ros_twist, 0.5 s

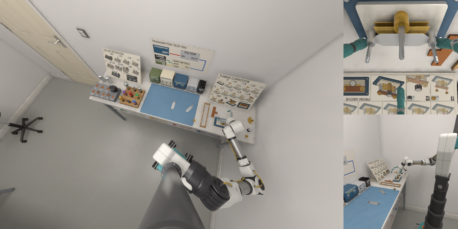R 636 -156 62, 54 20 -82, 7 96 29, 120, tips 0 -68 199, 60 36 200, -53 31 200. Base. Camera 23 26 1104, 28 23 -93, 61 -79 0

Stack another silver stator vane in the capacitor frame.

twist: {linear: {x: -0.002, y: -0.001, z: 0.019}, angular: {x: 0.00, y: 0.00, z: 0.00}}
gripper: {position: 0.133}
thumb: {thumb_x: 0.000, thumb_y: -0.025, thumb_z: -0.001}
index: {index_x: 0.024, index_y: 0.021, index_z: -0.002}
middle: {middle_x: -0.017, middle_y: 0.010, middle_z: 0.000}
cmd_vel: {linear: {x: 0.000, y: 0.000}, angular: {z: 0.000}}
